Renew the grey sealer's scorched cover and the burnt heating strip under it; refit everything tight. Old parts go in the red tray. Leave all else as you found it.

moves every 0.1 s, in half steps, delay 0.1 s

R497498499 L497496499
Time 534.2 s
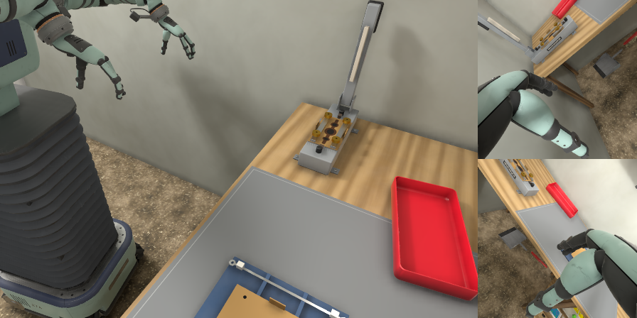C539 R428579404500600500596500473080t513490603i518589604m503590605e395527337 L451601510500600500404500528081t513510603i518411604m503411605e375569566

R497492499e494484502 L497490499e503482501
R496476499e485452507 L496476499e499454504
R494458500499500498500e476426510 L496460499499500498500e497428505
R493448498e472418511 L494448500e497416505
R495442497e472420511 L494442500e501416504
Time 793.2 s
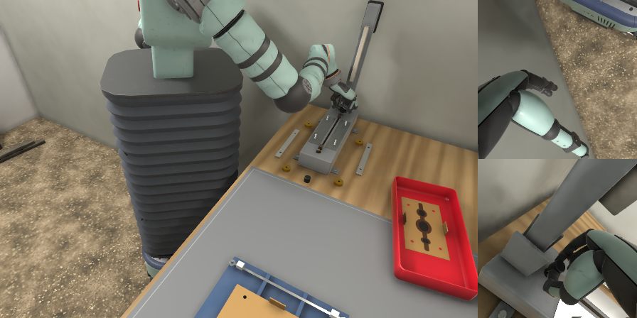C539 R590633479505599509587500451004t515528591i515552593m505537553e534587419 L419715564428567518431429487081t513510603i518411604m503411605e420599540

R499486498
R499484498
hold
hold
hold
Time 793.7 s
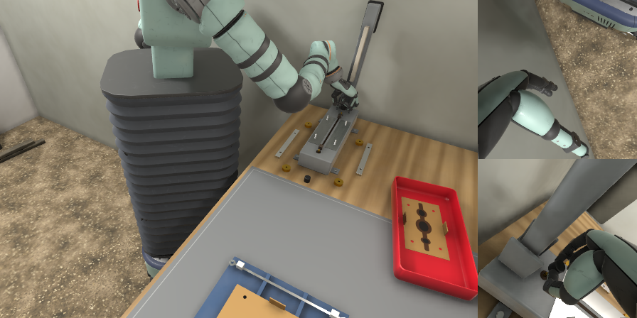C539 R590631479505599509587500451004t515528591i515552593m505537553e534587419 L419715564428567518431429487081t513510603i518411604m503411605e420599540

R496484499500480500500t504525480i507473476e510490473
R487472498502458499500t503521484i506475480m500501499e516482446
R461476492502438499500t503518487i505478484e511480418
R435488490500422500500t502514491i504482488m500501498e504478404
R430496504501414502500t501510494i503486492m500500499e507470420
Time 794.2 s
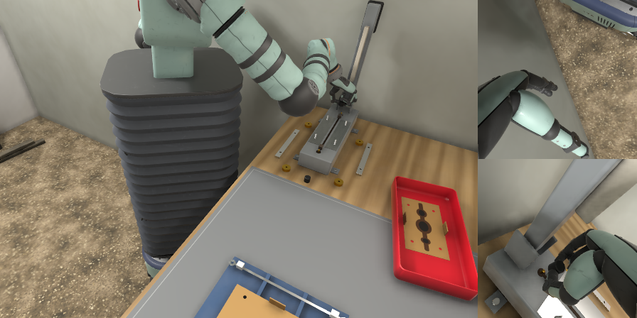C539 R586627479503599510597500478005t515527591i515551593m505538552e536584409 L419715564428567518431429488081t513510603i518411604m503411605e421599540

R437498527501414502500t500508495i503488493e515464449
R455500555501416502500t499507496i502489494m500500501e528464489
R474506574501420502500t499507497i501491495e534466520
R485522568501428502500t500506497e532472532
R490542552503438501500i501492496e524478534
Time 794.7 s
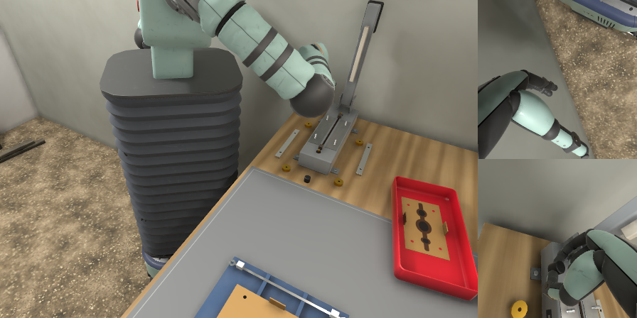C539 R572628488495600508585500553006t514526590i515550592m505538552e541575400 L419715564428567518431429487081t513510603i518411604m503411605e420599540

R495562529503448501500t501506498
R497572511503456501500
R499564503502468499500i502493496
R502546499502480499500
R499532498500490500500
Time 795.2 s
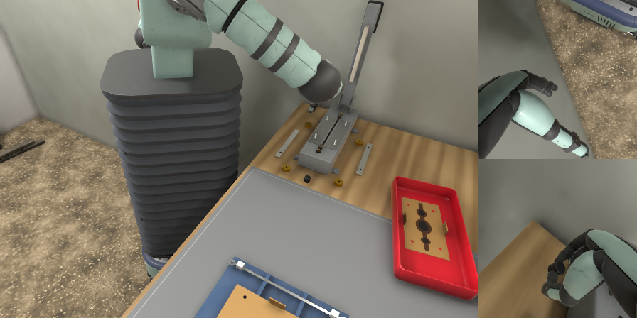C539 R571644496491599505553500585006t515525590i515550592m505539552e545573408 L419715564428567518431429487081t513510603i518411604m503411605e420599540

R499522498500496500500t501504498i500495497
R499510498t500502499i499497498m500499501
Rm500499502
Rt500502499m500499503
hold
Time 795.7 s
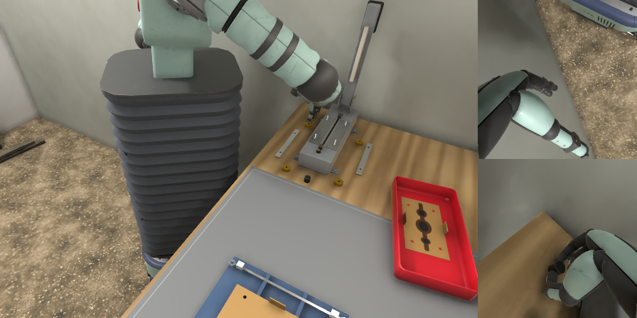C539 R571650496491599505549500587006t515525590i515550592m505538553e544574410 L419715564428567518431429487081t513510603i518411604m503411605e420599540

Ri500498499
Rt500501500i500499500m500500499
Rt500499500i500501500
Rt500498500i500501500
Rt500498500i500502500
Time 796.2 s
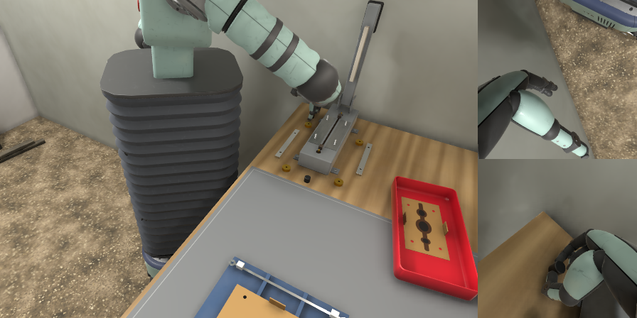C539 R571650496491599505549500587007t515525590i515551592m505537554e544574410 L419715564428567518431429487081t513510603i518411604m503411605e420599540

Rt500497500i500502500
Rt499495500i499507500m500500501
Rt499497500m500499504
Rm500499506
Rm500499506
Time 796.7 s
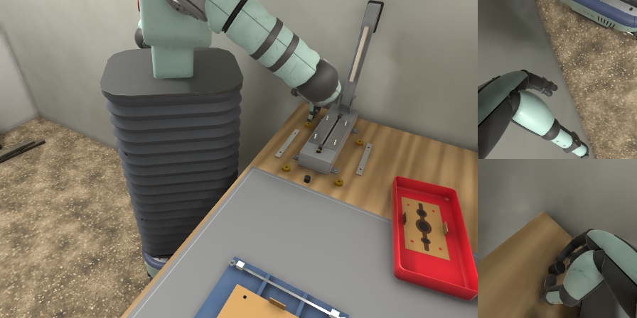C539 R571650496490599505549500587014t514520590i514557592m505537555e544574410 L419715564428567518431429487081t513510603i518411604m503411605e420599540

R498494501m500500504
R498474501m500500503
R499450498
R500424494500502500500
R498412488500508500500
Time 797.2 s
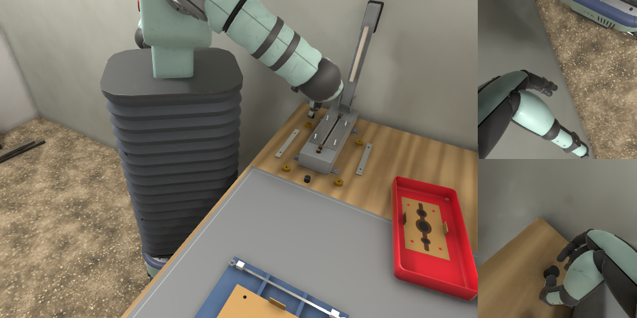C539 R571645496491599505549500587015t514520590i514559592m505536562e546571408 L419715564428567518431429487081t513510603i518411604m503411605e420599540

R494422468498522501500
R490442444496538499500
R487468418496556499500
R487488397496568499500
R486496387495576497500
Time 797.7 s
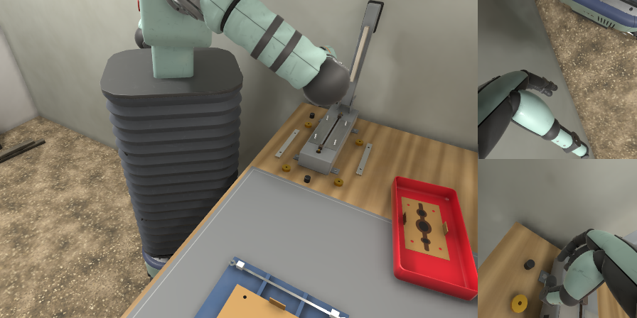C539 R569628484493600505571502570015t514520590i514559592m505536562e544568393 L419715564428567518431429488081t513510603i518411604m503411605e421599540

R485500385493578498500
R483500386493578498500e447522448
R484500387493578498500e450520458
R486502387491578499500e446524465
R485502391491576499500e446526472
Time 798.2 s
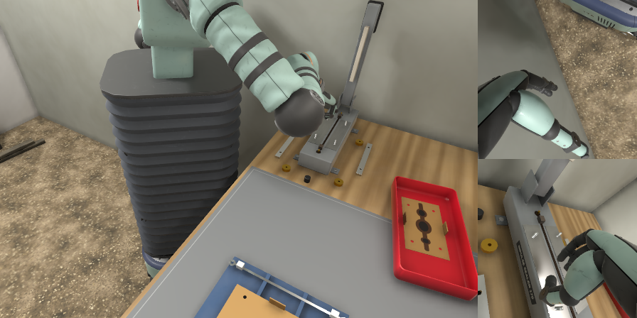C539 R566627453498600505600502506015t514520590i514559592m505536562e529575377 L419715564428567518431429487081t513510603i518411604m503411605e420599540

R487508405493566498500e453522480
R490518425494552500500e462522487
R494528456496532501500e476518497
R496534487e489512504
R497530499
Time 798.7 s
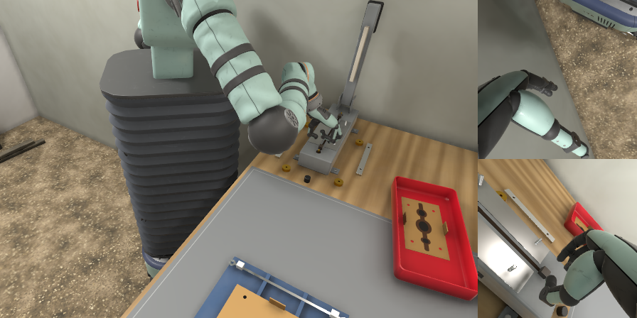C539 R563631431500600501589501454015t514520590i514559592m505536562e518580371 L419715564428567518431429487081t513510603i518411604m503411605e420599539

R500524500
R500514500
hold
hold
Rt501503500i501497499
Rt501505500i501495500
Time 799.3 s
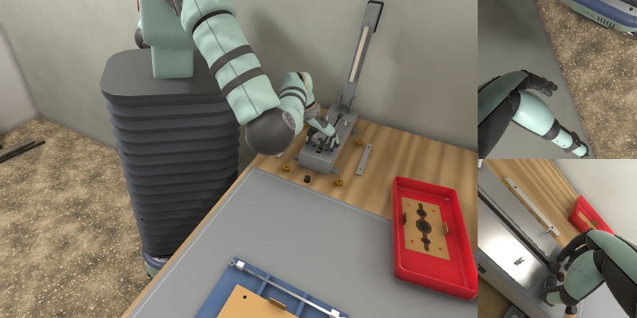C539 R563636431500600500589501454015t514520590i514559592m505536562e517581372 L419715564428567518431429487081t513510603i518411604m503411605e421599540

Ri501495500
Ri500495500
Ri500495500
Rt500501500i500495500
Rt500502500i501495500
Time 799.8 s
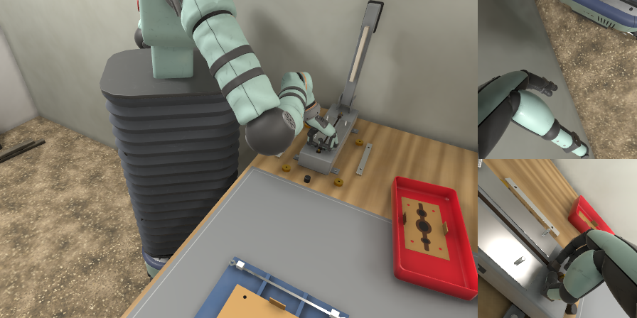C539 R563636431500600500589501454007t515525590i515552592m505536562e517581372 L419715564428567518431429487081t513510603i518411604m503411605e420599540

Rt500503500
Rt500503500i500500499
R498498501t500503500i500501499
Rt500499500i500498499
Rt501511494i502486493m500500499
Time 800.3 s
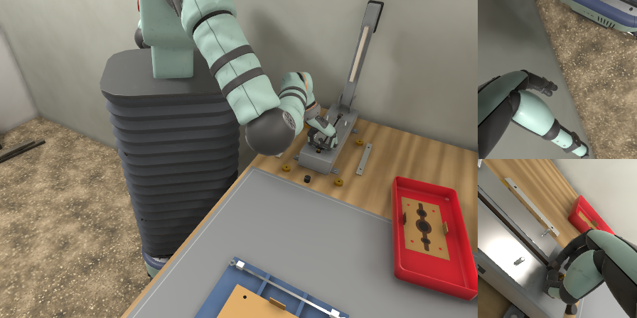C539 R563636431500600501589501454003t515528591i515550592m505536562e517581372 L419715564428567518431429487081t513510603i518411604m503411605e421599540

Rt503522485i505477483m500500497
Rt505528477i506473474
Rm500500497
Rt505529476i506472473m500500497
Ri507472473
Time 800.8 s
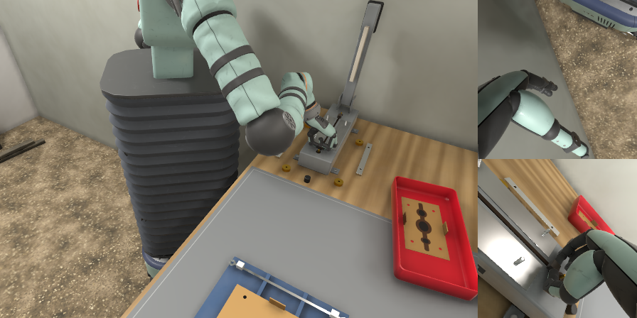C539 R563636431500600500589501454001t515529590i516549592m505536559e517581372 L419715564428567518431429487081t513510603i518411604m503411605e421599540

Rm500500497
hold
Ri507471472m499498497
hold
hold
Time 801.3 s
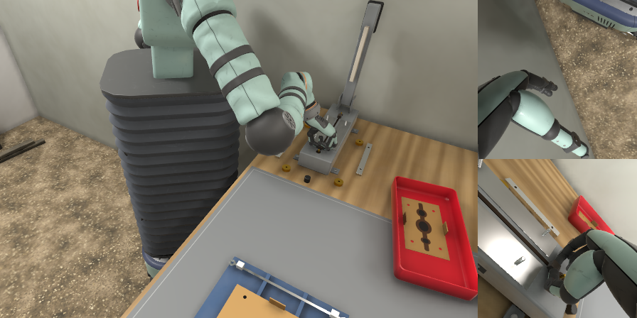C539 R563636431500600500589501454000t514530591i516550592m505535555e517581372 L419715564428567518431429487081t513510603i518411604m503411605e421599540

hold
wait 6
R500494500501500497500
R500490500505500496500
R500482500
R500476500502500499500
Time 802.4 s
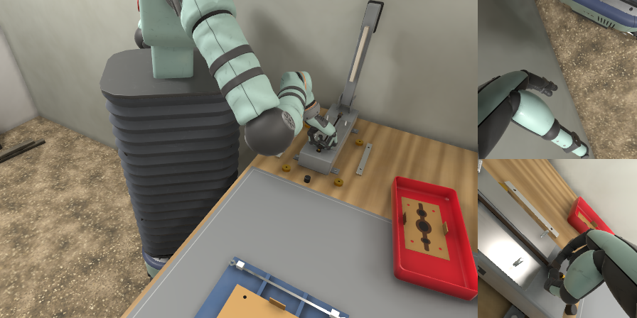C539 R563635431501600503589500454000t514530591i516550592m504534554e516581371 L419715564428567518431429487081t513510603i518411604m503411605e421599540

R500466500
R500456500
R500458500e507490496
R500466500e507490496
R500480500e504496499
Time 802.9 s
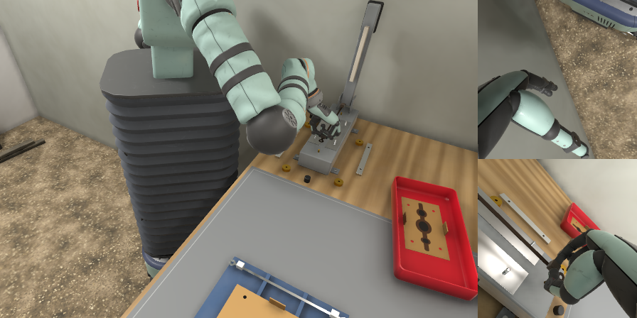C539 R563626431501600503589500454000t514530591i516550592m504534554e517579370 L419715564428567518431429487081t513510603i518411604m503411605e420599540

Re502498499
hold
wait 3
R501498502
hold
hold
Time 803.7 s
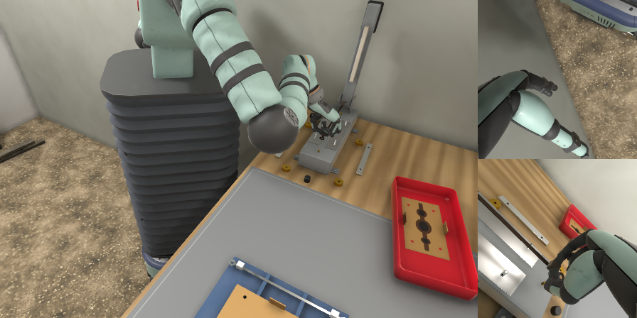C539 R563625431501600503589500454000t514530591i516550592m504534554e518578370 L419715564428567518431429487081t513510603i518411604m503411605e421599540

hold
R509496482
R522496459500498500500
R534498436500496500500
R541498419500494500500
R544498411500494500500e487430447
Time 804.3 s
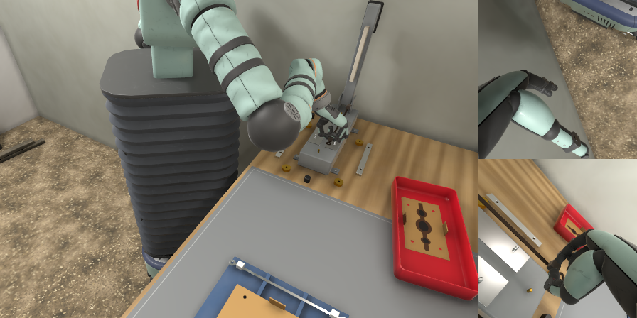C539 R567624423501600503589500455000t514530591i516550592m504534554e517572364 L419715564428567518431429487081t513510603i518411604m503411605e421599540

R544496411500496500500e487432456
R544496411500496500500e486440465
R546496411500494500500
R547496413500494500500
R547496413499494498500
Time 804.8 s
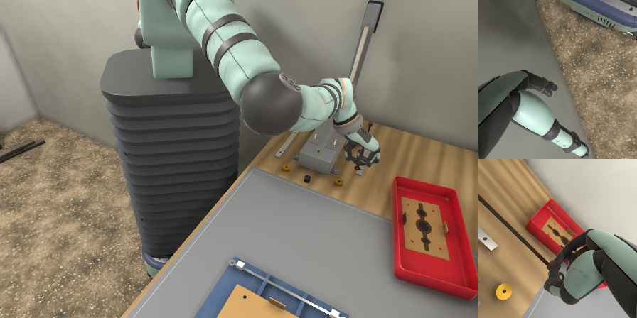C539 R580625398500600503592501460000t514530591i516550592m504534554e513555352 L419715564428567518431429487081t513510603i518411604m503411605e421599540

R547498413499496498500
R544496411500496500500
R545496413500494500500
R547496413499494498500
R546496411499496498500
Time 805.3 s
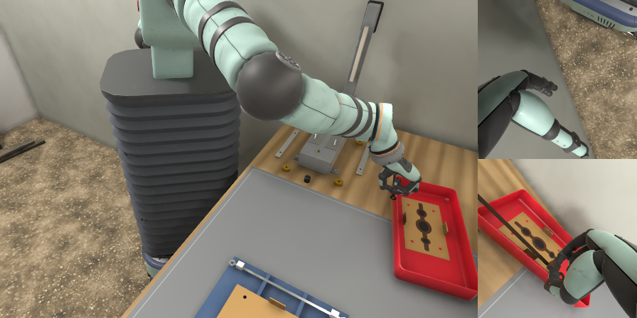C539 R593625374500600503594501465000t514530591i516550592m504534554e512547350 L419715564428567518431429487081t513510603i518411604m503411605e421599540

R545496413499496498500
R545498413500494500500
R542502418498494501500
R531524441497496499500
R518544466
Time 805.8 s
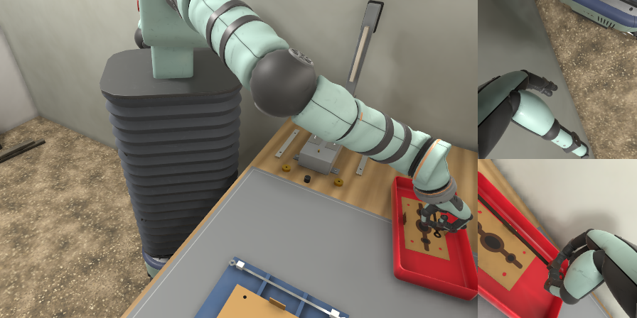C539 R605625350500600503595501469000t514530591i516550592m504534554e517548353 L419715564428567518431429487081t513510603i518411604m503411605e421599540

R508548487
R502540499
R497522503
hold
hold
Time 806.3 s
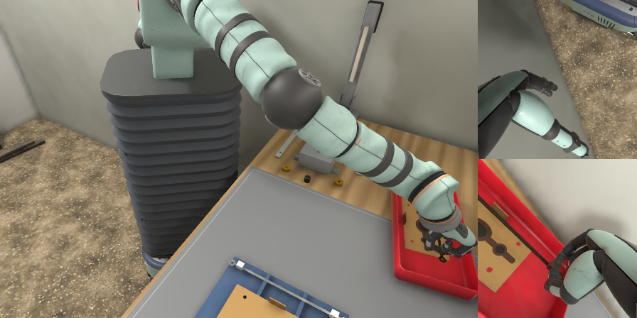C539 R608636345501600503595500470000t514530591i516550592m504534554e521556358 L419715564428567518431429487081t513510603i518411604m503411605e421599540

hold
hold
R501496502
R501506502
R498526501
R498540501
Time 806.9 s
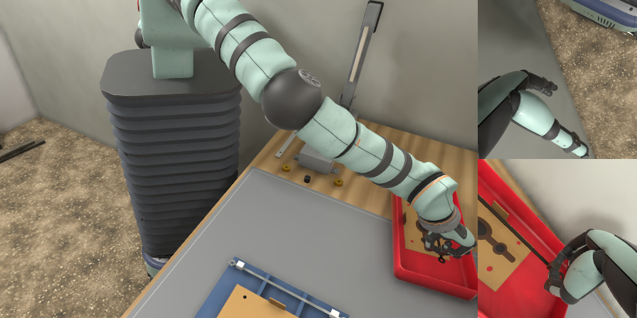C539 R608637345501600503595500470000t514530591i516550592m504534554e522557358 L419715564428567518431429487081t513510603i518411604m503411605e421599540

R500542500
R501536502
R499526503
R498514501
R500504500
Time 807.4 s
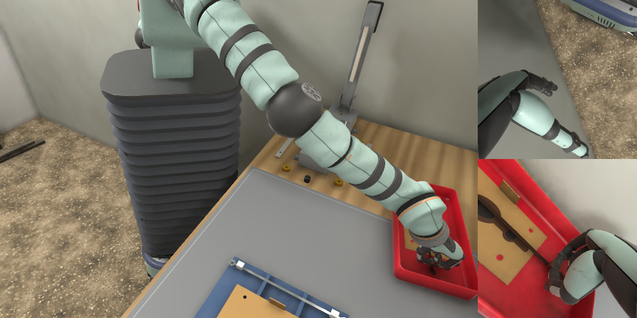C539 R608648345500600503595500470000t514530591i516550592m504534554e525565365 L419715564428567518431429487081t513510603i518411604m503411605e421599540

hold
hold
hold
hold
hold
R498494501
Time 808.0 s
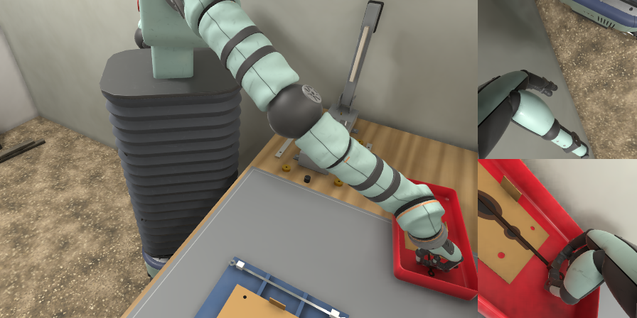C539 R608649345501600503595500470000t514530591i516550592m504534554e525566366 L419715564428567518431429487081t513510603i518411604m503411605e421599540

hold
hold
hold
Rt502516489i503482488
Rt499500500i500499500
Rt500499500i500501500
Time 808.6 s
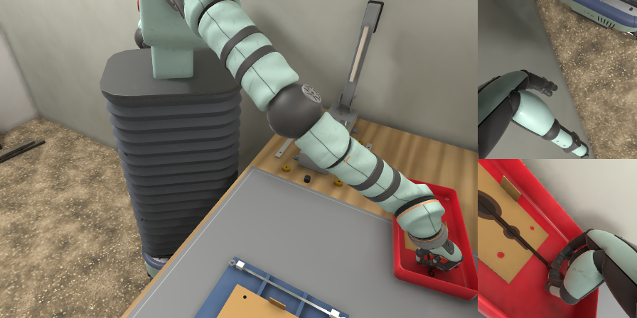C539 R608648345500600503595500470000t514530591i516549593m504534554e525566366 L419715564428567518431429487081t513510603i518411604m503411605e421599540

R499496503t501498500i500502500
Rt501498500i500503500
Rt501497500i500503500
Rt500492500i499508499m500501503
Rt500492501m501501506
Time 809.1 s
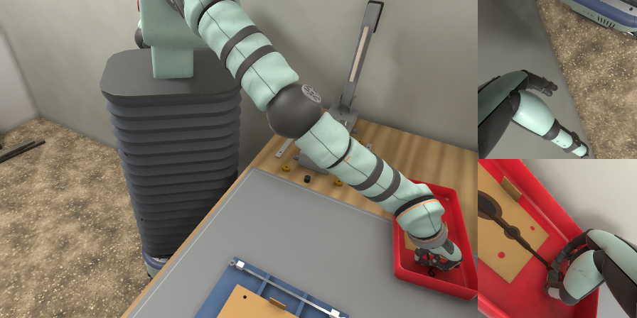C539 R608648345501600503595500470006t515525591i515555593m504534554e525566366 L419715564428567518431429487081t513510603i518411604m503411605e421599540

Rt500495500i499504499m501501506
Rm501501505
R501482502t499500499m500501503
R501458502m500501502e492464471
R496434499502502499500e484442457
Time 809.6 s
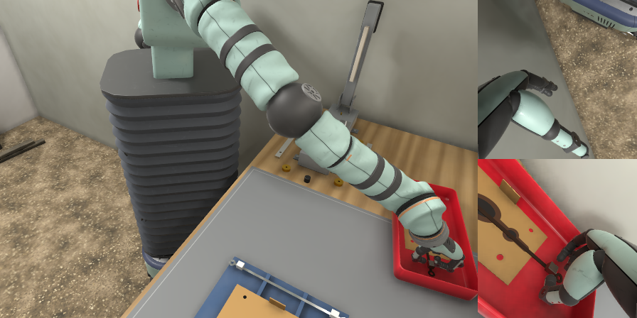C539 R608646345500600503595500470014t514520591i514559592m505536561e525565365 L419715564428567518431429487081t513510603i518411604m503411605e421599540

R491412497502506499500
R473412490502520499500
R449434479501540497500
R424458468503560495500
R406480459504578492500
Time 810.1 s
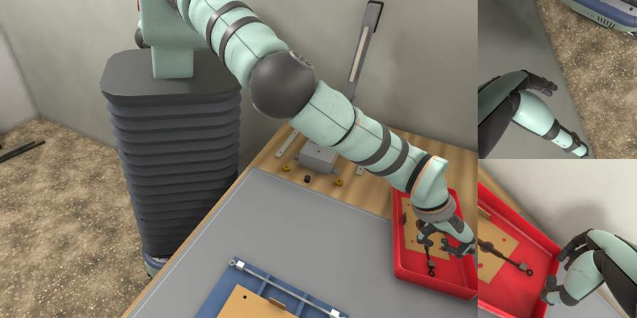C539 R600627341503600503586499450014t514520590i514559592m505536562e516548352 L419715564428567518431429487081t513510603i518411604m503411605e421599540

R396492453504588492500
R393496449502590493500
R393498451502590493500
R391498452504592494500
R391498452504592494500
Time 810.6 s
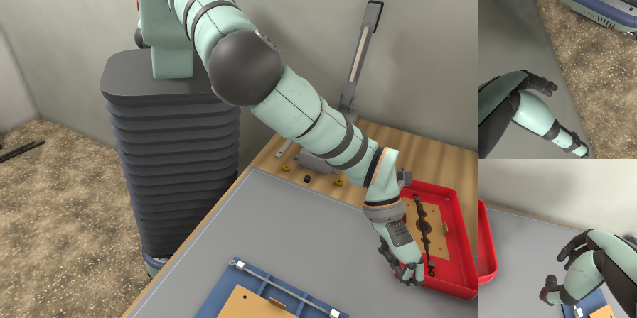C539 R572626328513599500522497403014t514520590i514559592m505536562e503539345 L419715564428567518431429487081t513510603i518411604m503411605e421599540

R393498451503592495500
R410514458501576497500
R439542474501552497500
R466558486502528499500
R488552496500512500500
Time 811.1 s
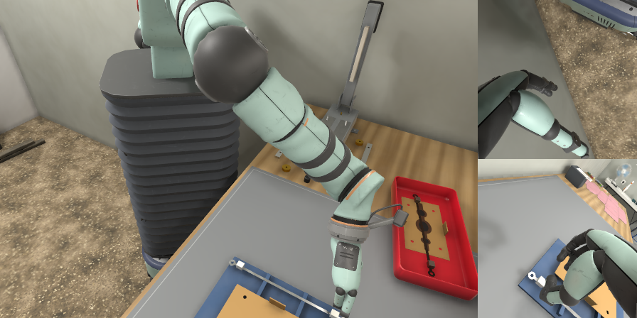C539 R550632317516598493458500409014t514520590i514559592m505536562e499538344 L419715564428567518431429487081t513510603i518411604m503411605e421599540

R498534501
hold
hold
hold
R499498503
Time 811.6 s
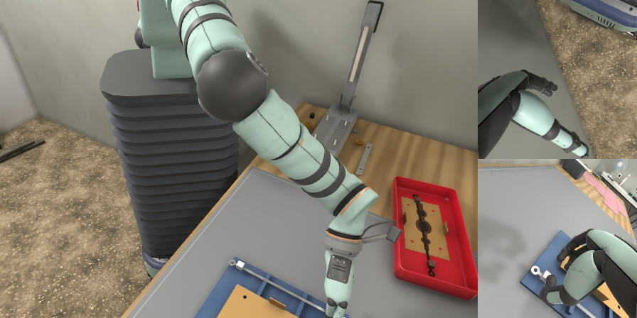C539 R549639316516598492455500411014t514520590i514559592m505536562e499545345 L419715564428567518431429487081t513510603i518411604m503411605e421599540

R499508503
R497522503
R497528503
R497528503
R499518503
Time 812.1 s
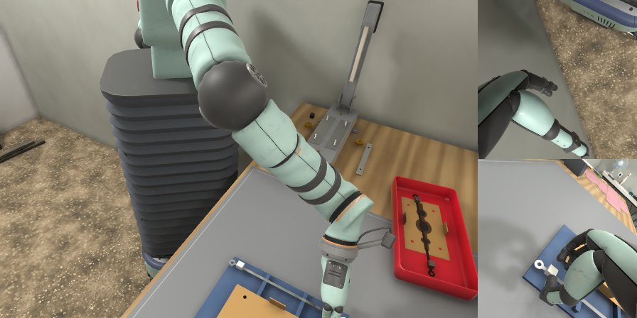C539 R548644317516598492455500411014t514520590i514559592m505536562e499549345 L419715564428567518431429487081t513510603i518411604m503411605e421599540

hold
R501498502
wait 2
Rt501505500i500495500
hold
Ri501495500
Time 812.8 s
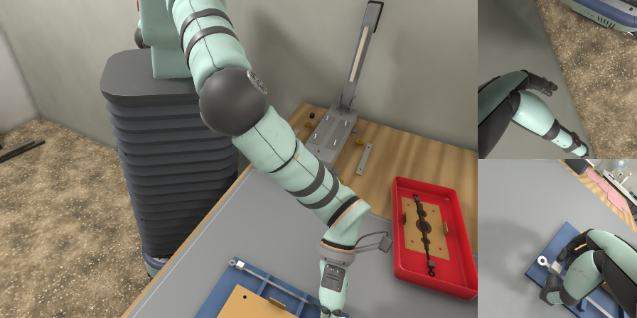C539 R548646317516598492455500411013t514521590i514558592m505536562e499551346 L419715564428567518431429487081t513510603i518411604m503411605e421599540

Ri501495500
Rt500501500i500495500
Rt500501500i500495500
Rt500502500i500495500
Rt500503500i501495500
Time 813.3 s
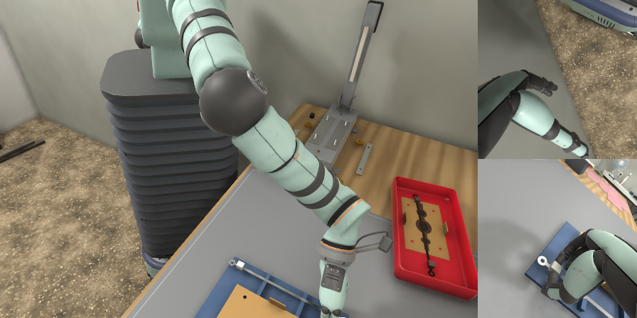C539 R548646317516598492455500411004t515526590i515550592m505536562e499551346 L419715564428567518431429487081t513510603i518411604m503411605e421599540

Rt500504498i501494497
Rt502517490i504484488m500500498
Rt504526480i506477477m500500497
Rt505529477i507475474
Rt505530476i507473473m500500497
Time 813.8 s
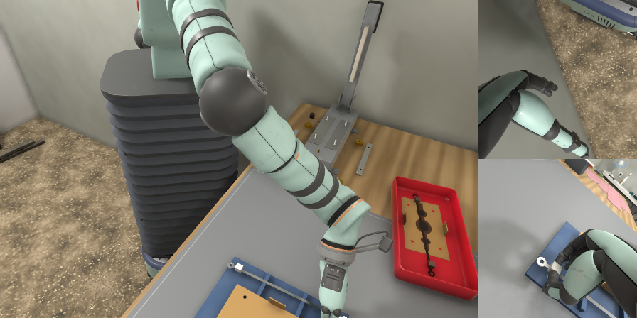C539 R548646317516598492455500411002t515527590i515547592m505536560e499551346 L419715564428567518431429487081t513510603i518411604m503411605e421599540

Rm500500497
Ri508472472
Rt505529475i508472471m500500497
hold
Ri508472471m499497497
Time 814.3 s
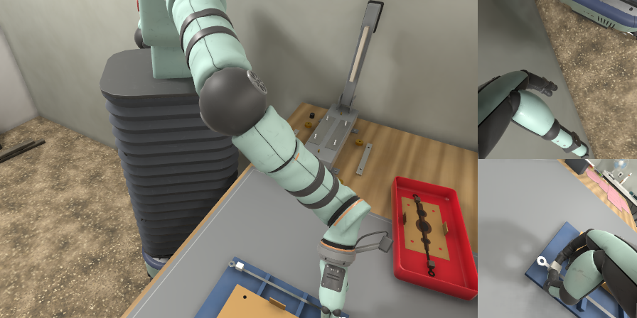C539 R548646317516598492455500411001t515529591i515548593m506536556e499551346 L419715564428567518431429487081t513510603i518411604m503411605e421599540

hold
hold
hold
hold
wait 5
R501488502501500502500
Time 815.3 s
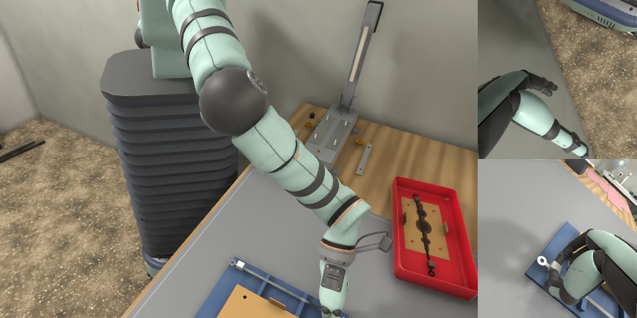C539 R548646317516598492455500411000t515529591i515548593m505534553e499551346 L419715564428567518431429487081t513510603i518411604m503411605e421599540

R501480502501500504500
R501468502
R501460502e502460493
R499460503
R501464502
